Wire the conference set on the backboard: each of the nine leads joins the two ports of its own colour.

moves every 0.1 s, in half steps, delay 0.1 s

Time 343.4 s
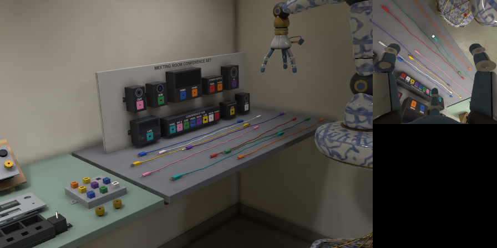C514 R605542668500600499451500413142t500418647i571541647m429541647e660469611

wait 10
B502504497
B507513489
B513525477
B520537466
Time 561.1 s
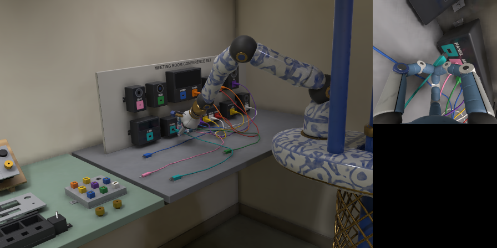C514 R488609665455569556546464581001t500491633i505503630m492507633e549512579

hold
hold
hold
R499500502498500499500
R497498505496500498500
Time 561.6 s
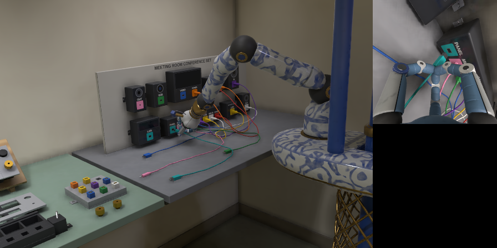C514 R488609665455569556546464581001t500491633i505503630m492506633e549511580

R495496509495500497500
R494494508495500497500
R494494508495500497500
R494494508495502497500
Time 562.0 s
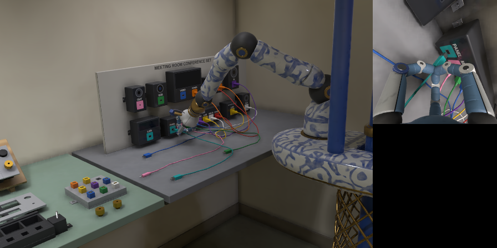C514 R487609667457572554545466582001t500491633i505503630m492506633e551508586

R496496507
R499500506498500499500
R499504506
R499504506
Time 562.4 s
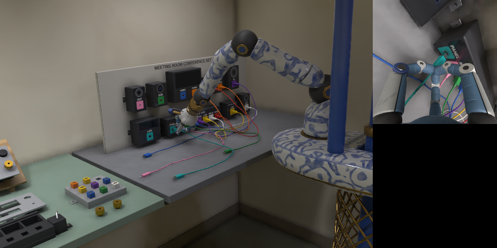C514 R486608668457573553545467583001t500491633i505503630m492506633e552508590

R500504504
R500504504
R499504506
R497500505
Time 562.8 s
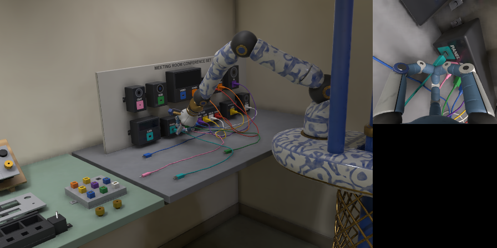C514 R486609669457573553545467583001t500491633i505503630m492506633e551508591

R495498504
R493498505t500511492i490494492m514490487
Rt500512491i488493491m516489486
R495498504t500514490i487492489m517488484
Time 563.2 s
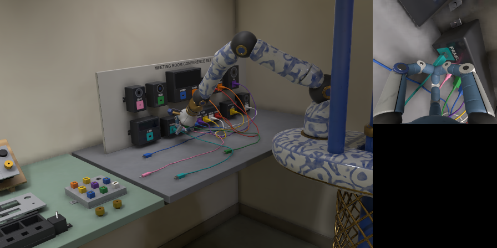C514 R485609670457573553545467583001t500491633i505503630m492506633e551509592

Rt500514489i486492488m518488483
hold
hold
R495500504
R493500510
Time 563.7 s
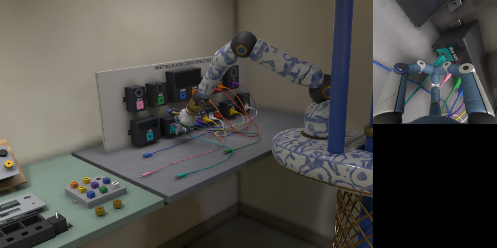C514 R485609670458574553545467583000t500491633i504503630m492506634e551509592

R488498514
R485498515
R484498517
R488500514
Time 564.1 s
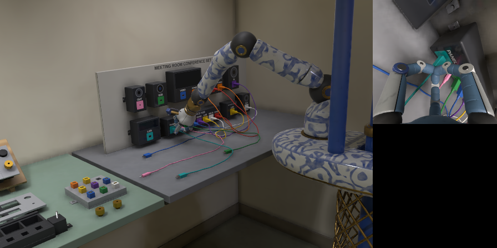C514 R484609671458574553545467583000t500490633i504502629m491506634e551509594

hold
hold
R497498505i488493489
R504496497t500510492i493496494m513492488
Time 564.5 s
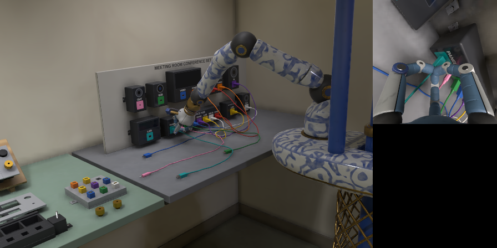C514 R483609671458574553545467583000t500490633i504502629m491505634e552509594

R504496497t500500497i503502500m503498495
Rt500493499i510506503m494503499
Rt500492500i511507503m493503499
R504496497t500492501m492504501
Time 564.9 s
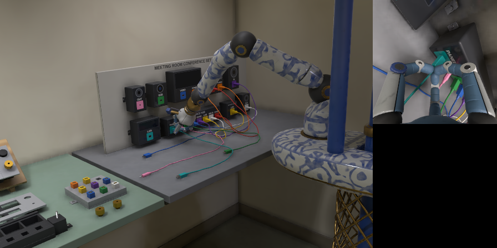C514 R484608671457573553545467583011t500485632i511506631m488507632e552509594

R507488490500496500500t500497501m496502501
R513476484500490500500
R519462476498484499500t500501500
R521458468499478497500
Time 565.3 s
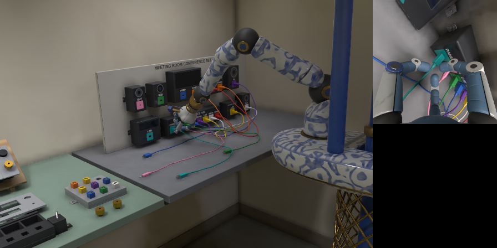C514 R486604668454574550540467585020t500482633i515509633m484509633e555503593

R513462462499470497500
R505470457497466496500
R496478457497462496500
R489486458497462496500
